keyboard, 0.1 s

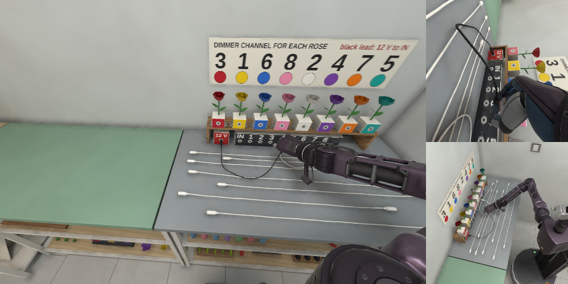R 271 460 451, 26 73 64, -83 -17 53, 1, tips 16 29 90, 15 50 92, 6 37 53, -8 34 48, -18 34 44. Base. Camera 542, 0 68 73, 100 0 0

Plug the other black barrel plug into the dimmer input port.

> a12 r7 s3 q3 j1 x1 ring -1 1 -1
